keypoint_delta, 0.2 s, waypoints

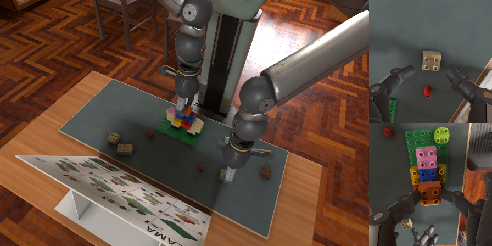R 32 549 470, 1 100 0, 44 0 90, 25, tips 0 -22 144, 23 82 144, 0 20 146, -23 80 145. L 164 624 291, -1 100 -1, -26 -1 -97, 45, tips 0 32 145, 23 -103 129, 0 -31 147, -23 -103 129. Base. Camera 688, 4 80 59, 100 -5 0

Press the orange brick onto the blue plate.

R499504499507500512494500486t500521491i500500500m500467484r500500500 L500500500499500496501500504t500500500i500500500m500500500 B500500500
